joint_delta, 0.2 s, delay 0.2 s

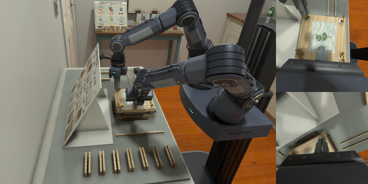R joints -50 62 -61 87 37 60 11, 521 -103 89, 0 0 -100, -41 -91 0, 2. L joints 22 47 40 107 -26 34 -61, 448 25 80, 1 -57 -82, -100 0 -1, 0. Torso joints 533. Base. Camera 619 835 656, -18 -83 -53, -98 17 7

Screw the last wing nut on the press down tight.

R491515479500521511556498 L500500500501500499500500 B500500500
